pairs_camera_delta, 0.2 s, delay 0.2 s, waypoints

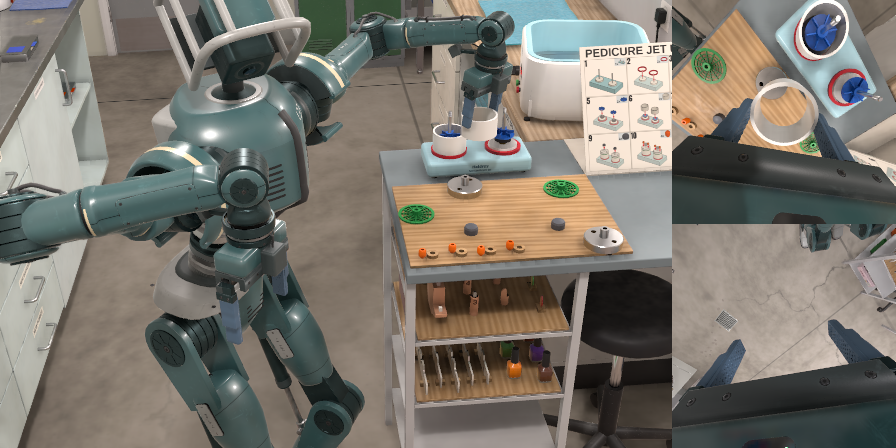R -108 119 1230, 4 85 53, 46 -48 74, 110. L 319 -239 1959, -6 79 61, 75 -37 55, 78. Base. Camera 1040, -4 -85 -53

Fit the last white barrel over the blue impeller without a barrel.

R: position x=+0 y=+0 z=+0 | L: position x=+49 y=-61 z=+56 rotation rx=+0.6 ry=+4.7 rz=+2.6 grip=-4 | base forward=+0 left=+0 turn_left=+0.0
